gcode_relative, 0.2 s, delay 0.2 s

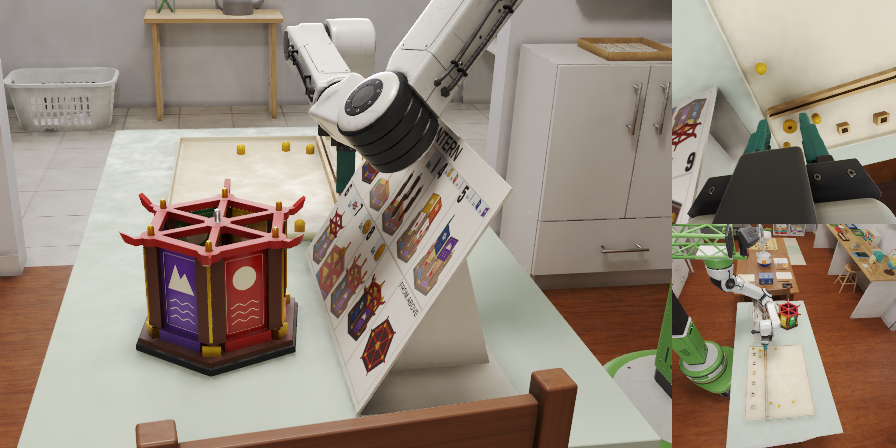R 547 -172 87, 0 0 -100, -18 -98 0, 43. Base. Camera 768 1096 557, -15 -91 -39, -99 15 2

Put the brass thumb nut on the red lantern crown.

G91 G1 X-8.4 Y0.9 Z-14.4 A0.1 B-0.1 C0.5 S42.7
